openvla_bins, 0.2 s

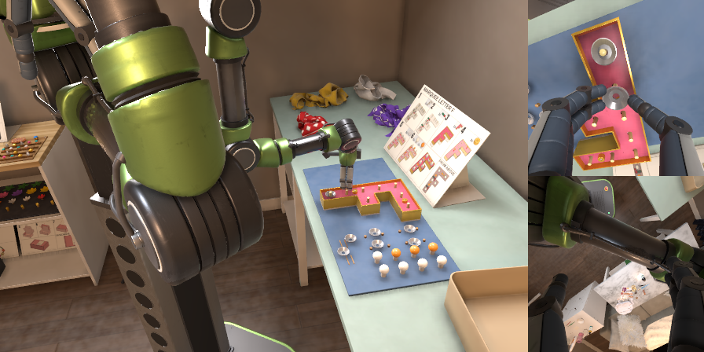R -205 -111 444, 9 82 56, 89 19 -42, 126, tips 0 -75 146, 12 74 147, -12 74 147. L 289 24 1434, 9 84 54, 27 -54 80, 27, tips 0 24 145, 12 -21 146, -12 -21 147. Base. Camera 1736, -9 -82 -56

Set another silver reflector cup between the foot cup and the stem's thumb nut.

128 128 128 128 128 128 255 128 128 128 128 128 128 128 128 128 128 133 130 128 128 128 25 128 128 128 128 128 128 128 128 128 128 128 128
